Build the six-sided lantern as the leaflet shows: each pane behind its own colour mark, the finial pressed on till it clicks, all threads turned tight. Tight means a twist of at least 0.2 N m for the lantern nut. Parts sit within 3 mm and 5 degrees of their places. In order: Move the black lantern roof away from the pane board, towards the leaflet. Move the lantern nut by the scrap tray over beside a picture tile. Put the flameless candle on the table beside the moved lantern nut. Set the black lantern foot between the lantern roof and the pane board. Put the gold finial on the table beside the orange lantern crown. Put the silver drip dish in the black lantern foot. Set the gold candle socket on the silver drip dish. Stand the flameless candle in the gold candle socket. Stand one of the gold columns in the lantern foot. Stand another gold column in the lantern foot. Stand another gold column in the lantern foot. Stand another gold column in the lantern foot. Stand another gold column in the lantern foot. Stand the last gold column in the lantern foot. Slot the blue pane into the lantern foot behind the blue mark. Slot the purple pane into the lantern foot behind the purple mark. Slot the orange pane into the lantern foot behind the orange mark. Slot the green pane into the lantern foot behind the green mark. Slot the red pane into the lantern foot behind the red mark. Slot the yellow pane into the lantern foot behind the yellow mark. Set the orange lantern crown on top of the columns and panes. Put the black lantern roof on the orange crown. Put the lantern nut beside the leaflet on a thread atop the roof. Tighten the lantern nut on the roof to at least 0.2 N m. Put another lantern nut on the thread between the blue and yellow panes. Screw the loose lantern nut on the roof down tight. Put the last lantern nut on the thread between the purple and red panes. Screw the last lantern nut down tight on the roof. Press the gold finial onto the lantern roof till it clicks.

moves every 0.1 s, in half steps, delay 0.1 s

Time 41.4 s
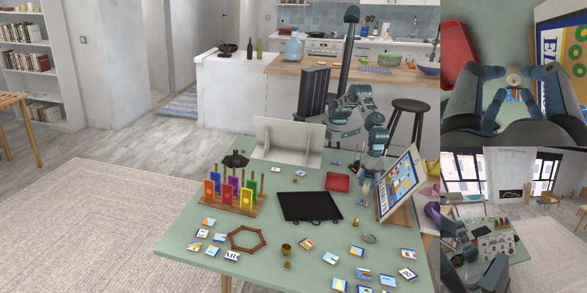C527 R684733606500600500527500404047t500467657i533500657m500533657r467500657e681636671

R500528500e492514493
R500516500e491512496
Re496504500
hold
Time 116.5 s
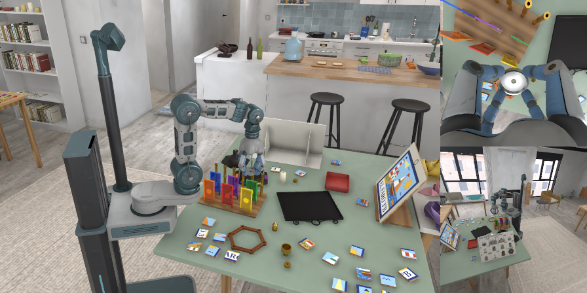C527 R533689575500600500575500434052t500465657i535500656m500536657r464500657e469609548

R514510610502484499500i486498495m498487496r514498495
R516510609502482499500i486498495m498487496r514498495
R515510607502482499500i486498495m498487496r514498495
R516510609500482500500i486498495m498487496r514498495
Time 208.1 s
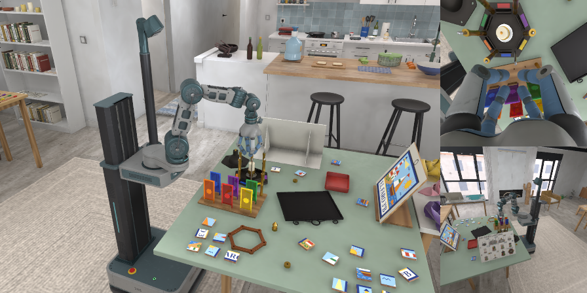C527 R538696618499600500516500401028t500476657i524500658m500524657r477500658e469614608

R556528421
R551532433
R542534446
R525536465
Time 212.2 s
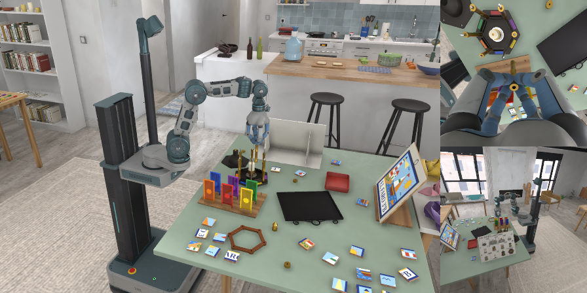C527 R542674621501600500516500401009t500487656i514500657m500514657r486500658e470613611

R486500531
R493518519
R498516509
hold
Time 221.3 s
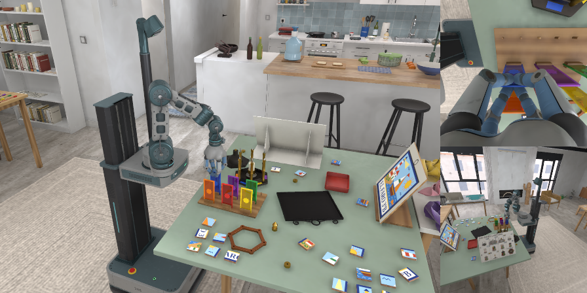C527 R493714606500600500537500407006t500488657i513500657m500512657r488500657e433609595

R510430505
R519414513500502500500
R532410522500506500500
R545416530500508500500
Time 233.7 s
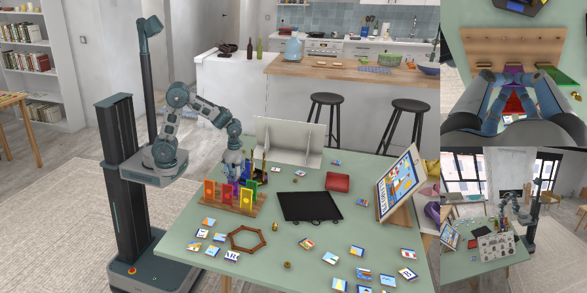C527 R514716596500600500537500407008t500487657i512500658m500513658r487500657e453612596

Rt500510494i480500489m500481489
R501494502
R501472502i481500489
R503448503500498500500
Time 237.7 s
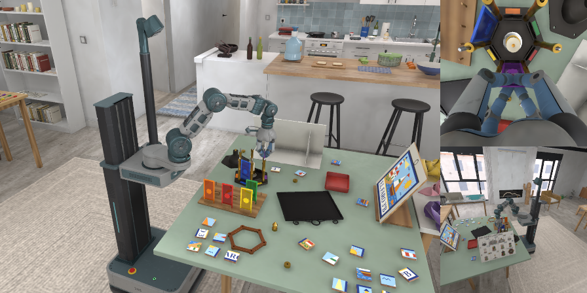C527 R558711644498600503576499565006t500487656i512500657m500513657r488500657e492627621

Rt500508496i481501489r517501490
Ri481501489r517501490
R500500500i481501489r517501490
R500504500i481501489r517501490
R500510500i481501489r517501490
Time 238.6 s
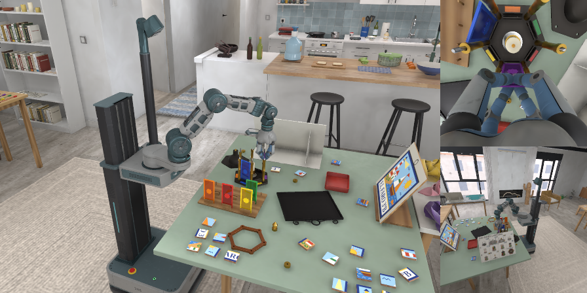C527 R558713644499600503576499565006t500487656i512500657m500513657r488500657e493627621

R500512500i481501489m501481489r517501490
R500510500i481501489m501481489r517501490
Ri481501489m501481489r517501490
Ri481501489m501481489r517501490
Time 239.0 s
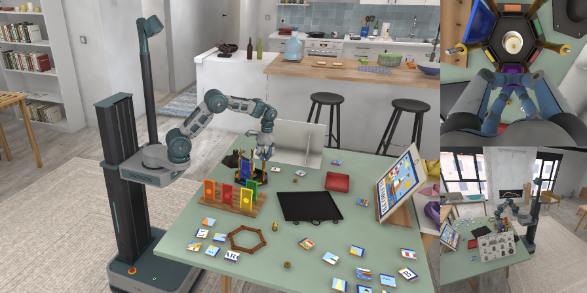C527 R558715644499600503576499565007t500487656i512500658m500513658r487500657e493628621

Ri481501489m501481489r517501491
Ri481501489m501481489r517501491
Rt500506498i486501493m501487493r512501494
Rt500502499i496500498m500496498r504500498
Rt500499500i501500500m500501500r499500500
Rt500497500i503500500m500503500r497500500
Rt500495500i504500500m500504500r496500500
hold
Rr497500500
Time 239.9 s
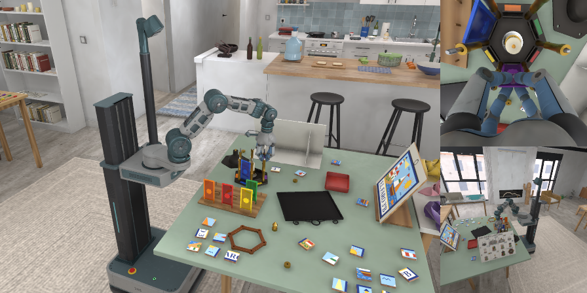C527 R558715644498600503576499565016t500482656i516500658m500517658r484500657e493628621

Rt500501500i504500500m500503500r497500500
Rt500500501
Rt500499501r498500500
Rt500492501i507500500m500507500r493500500
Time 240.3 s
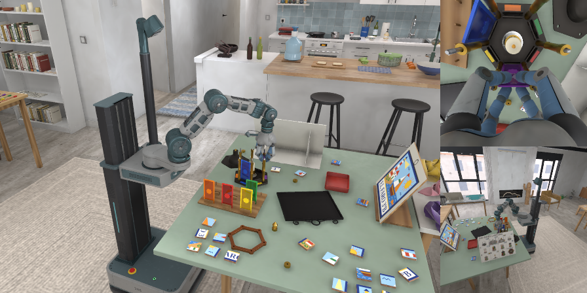C527 R558715644498600503576499565019t500482657i520500658m500520658r481500657e493628621

Rr493500500
Rt500494500
hold
hold
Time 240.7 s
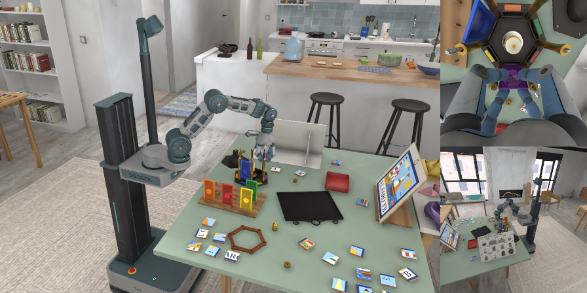C527 R558715644499600503576499565033t500474657i526500658m500526658r474500657e493628621

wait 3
R499500498t500505500i494500500m500494500r505500500
R499498498
Rt500505500i494500499r505500500
Rt500501500i498500499m500498499r501500500
Rt500504498i493500497m500493497r506500497
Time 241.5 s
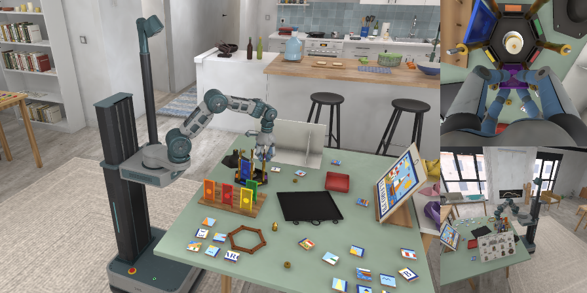C527 R558715643499600503576499565023t500479657i520500658m500521658r479500657e493628621

Rt500506497i490500496m500491496r509500496
Rt500502499i495500498m500496498r505500498
Rt500495501i506500501m500506501r495500501
Rt500491502i512500502m500511502r489500503
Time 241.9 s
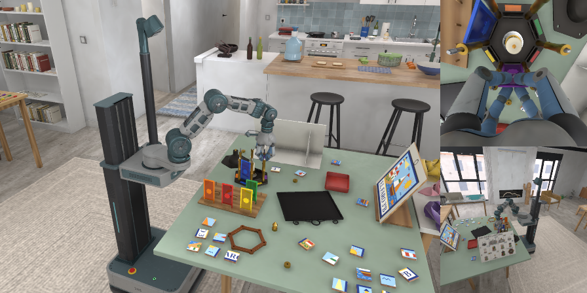C527 R558715643499600503576499565014t500483655i514500655m500515655r485500655e493628621

Rt500492502i511500502m500510502
Rt500496501
hold
hold
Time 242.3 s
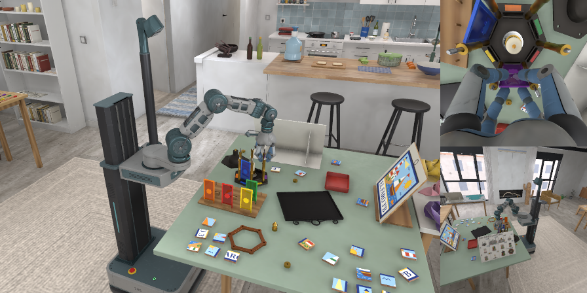C527 R558715643499600503576499565033t500474658i526500657m500526657r475500657e493628621

Rr499500500
hold
Rt500505500i495500500m500495500r505500500
Rr505500500
Rt500505500i495500500m500495500r505500500
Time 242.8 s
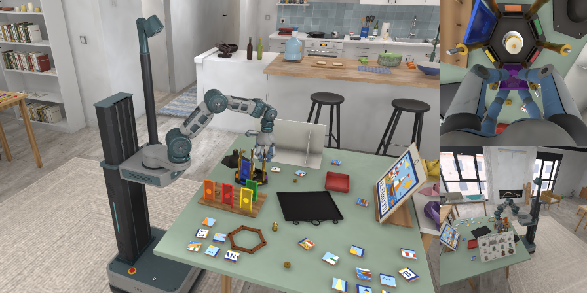C527 R558715643499600503576499565026t500477658i523500658m500523657r477500658e493628621

Rt500501500i499500500m500499500r501500500
Rt500504498i494500497m500494497r506500497
Rt500502500i497500500m500497500r503500500
Rt500504499i494500498m500494498r506500498
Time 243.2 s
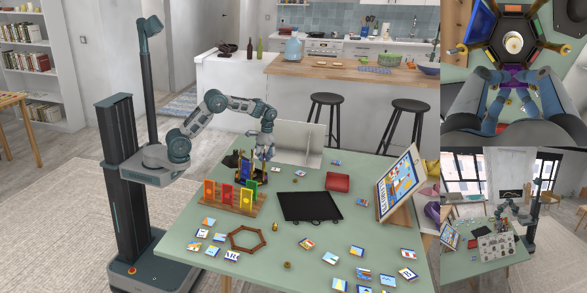C527 R558715643499600503576499565018t500481657i518500656m500518656r482500656e493628621

Rt500507497i489500495m500490495r510500495
Rt500499501i501500501m500502501r498500501
Rm500504502r496500502
Rt500499501i502500501m500502501r498500501
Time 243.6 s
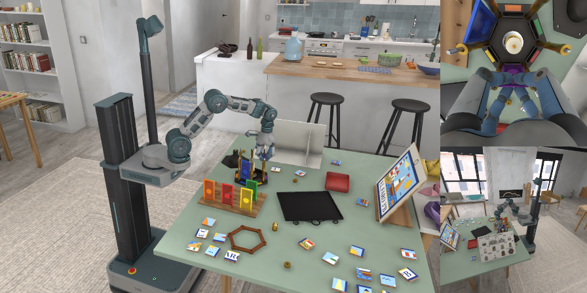C527 R558715643499600503576499565016t500482657i517500656m500517656r483500656e493628621

Rt500499500i502500501m500502501r498500501
Rm500501501r499500501
hold
Rt500492501i509500501m500508501r491500501
Rt500492500
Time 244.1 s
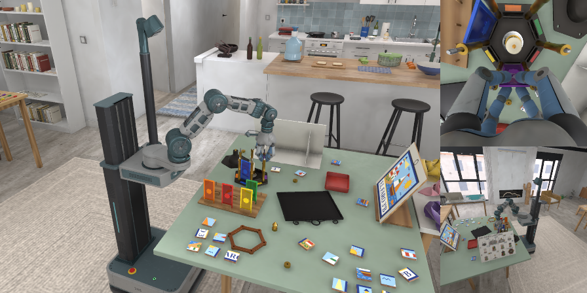C527 R558715643499600503576499565021t500480658i520500658m500520657r480500657e493628621

Ri507500500
hold
hold
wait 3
R500476500
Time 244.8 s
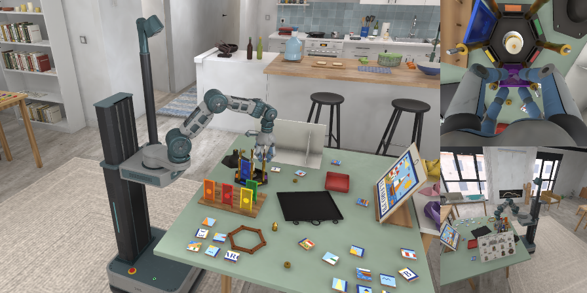C527 R558715643499600503576499565033t500473657i527500658m500526658r473500658e493628621

R500448500
R498420499
R495408497500502500500t500504500i496500500m500496500r504500500
R486414489500508500500t500503499i495500498m500494498r506500498
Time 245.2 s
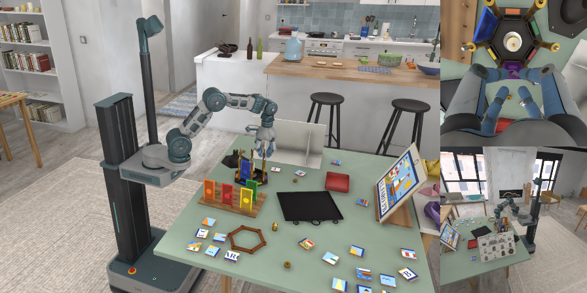C527 R558703643499600504576498564033t500474657i527500658m500526658r473500658e490624620

R473432479499518502500t500503500i496500500m500497500r504500500
R454462464499534502500t500503499i494500498m500494498r506500498
R438492452500548500500t500501501i500500501m500501501r500500501
R425518443500560500500t500503499i496500498m500495498r505500498
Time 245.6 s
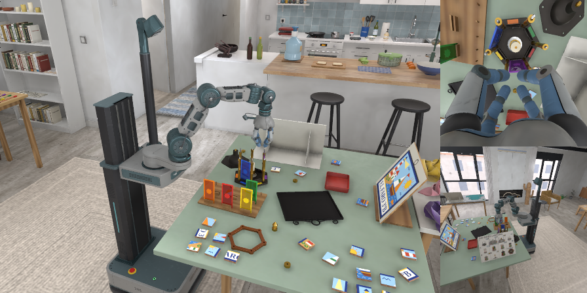C527 R550691638499600503587499549023t500478657i521500656m500520657r479500657e479617615

R421530440498566501500t500499501i502500501m500502501r498500501
R421534440499568502500
R419532439499568502500
R416526437499570502500
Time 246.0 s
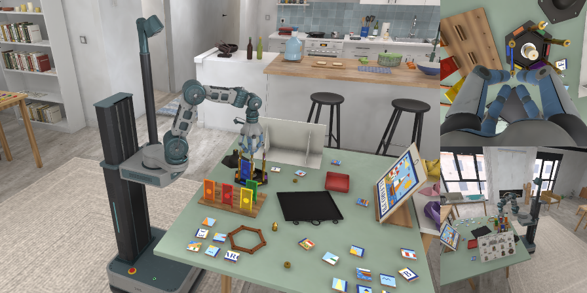C527 R534697625501600502600499502024t500478658i522500657m500521657r479500657e463612607

R416520437498570501500m500501500
R416514437498568501500e420492463
R416510435501568502500
R414508436501570502500
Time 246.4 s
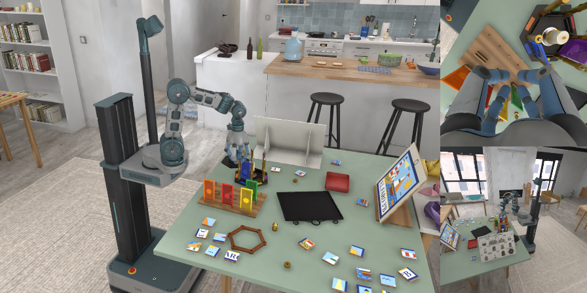C527 R516702611502600501588499452026t500477658i522500657m500522657r478500658e446610600

R416506437499568502500
R416506437499566504500
R416508437501562504500
R424510441501546502500
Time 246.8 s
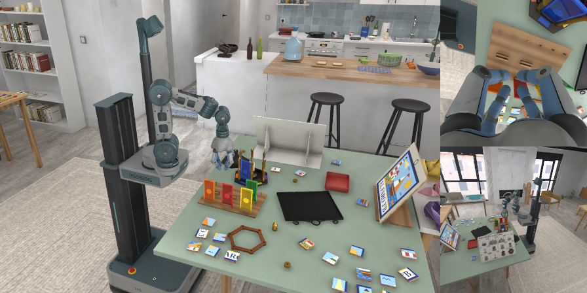C527 R497703598501600500554500416026t500477658i522500657m500522657r478500658e428609596

R435512451499528502500
R457520469499514502500e472500492
R478528484e497496489
R494520493
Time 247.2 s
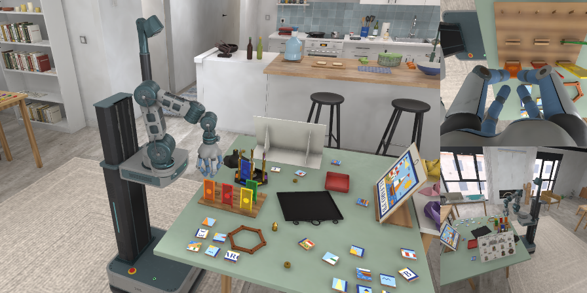C527 R485707589500600500537500407026t500477658i522500657m500522657r478500658e421610594

R499506498
hold
hold
R500516500
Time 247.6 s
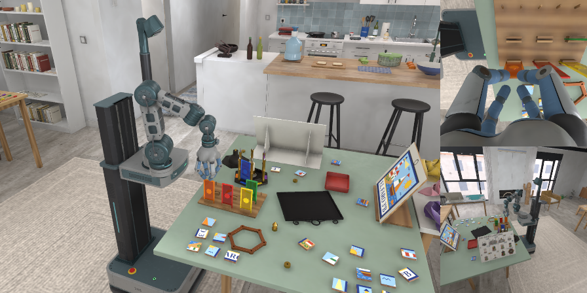C527 R485708588500600500537500407026t500477658i522500657m500522657r478500658e422609594

R500532500e518498490
R500536500e521498487
R500530500e516500491
R501518502e509500495
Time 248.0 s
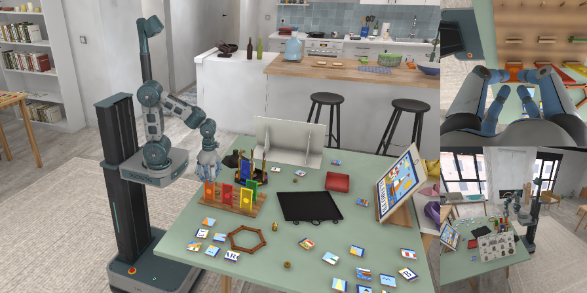C527 R485715588499600500537500407026t500477658i522500657m500522657r478500658e426609592

Rt500506500i495500500m500495500r505500500
hold
Rt500506500i495500500m500495500r505500500
Rt500506500i495500500m500495500r505500500
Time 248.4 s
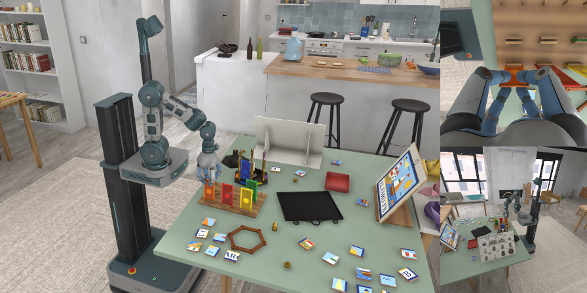C527 R485716589500600500537500407017t500482658i518500657m500518658r482500658e426609592

Rt500506500i495500500m500495500r505500500
Rt500506500i495500500m500495500r505500500
Rt500500499i495500500m500499500r500500499
Rt500505497i494500497m500493496r508500496
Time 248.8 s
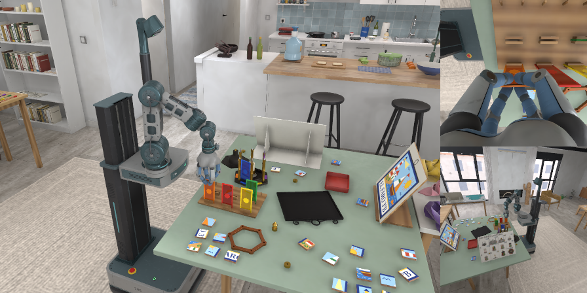C527 R485716589500600500537500407009t500487659i514500658m500515658r485500659e426609592

Rt500510494i488500493m500486492r515500492
Rt500514493i483500489m500481489r520500489
hold
R500498500m500483490r518500490
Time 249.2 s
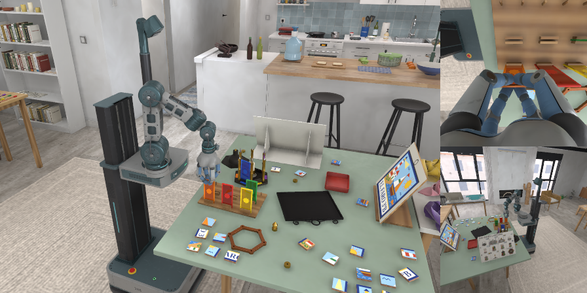C527 R485716589500600500537500407006t500488657i512500657m500513657r487500657e426609592

R500494500t500512494
R500472500
R503446503500498500500
R511422516500488500500
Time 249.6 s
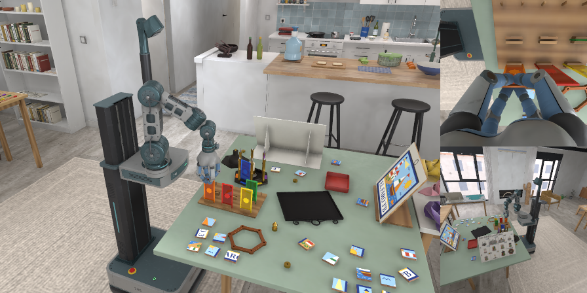C527 R485712589500600500537500407005t500489657i512500657m500513657r487500657e422609593

R522410531500472500500
R536418550500452500500
R545434566501434502500
R552450576501426502500
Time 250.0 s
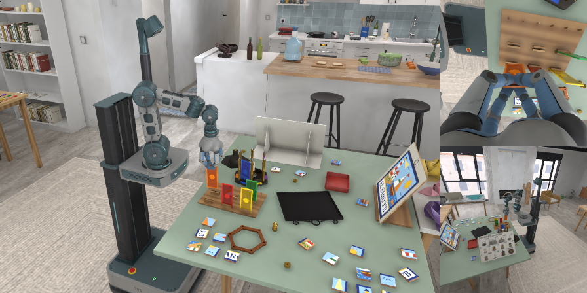C527 R491694596501600500560499420005t500489657i512500657m500513657r487500657e422609593

R555460580500424500500
R555464580500426500500
R555462580500426500500
R555462580500426500500
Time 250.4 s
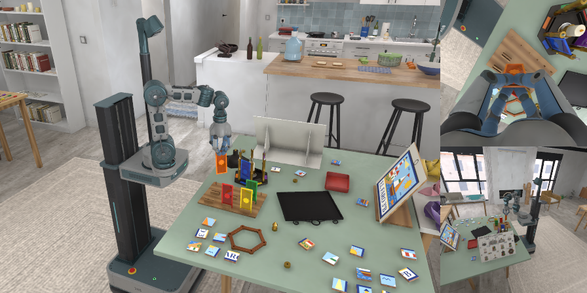C527 R502685613500600500593500463005t500489657i512500657m500513657r487500657e434609596

R555462580500426500500
R555458578500426500500
R552454576500426500500
R549450573500428500500
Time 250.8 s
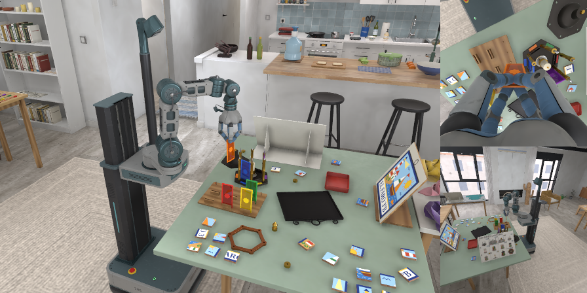C527 R514676630500600500598500518005t500489657i512500657m500513657r487500657e449610604

R545448568500432500500
R541466559500448500500
R533492548500466500500
R522530531500482500500
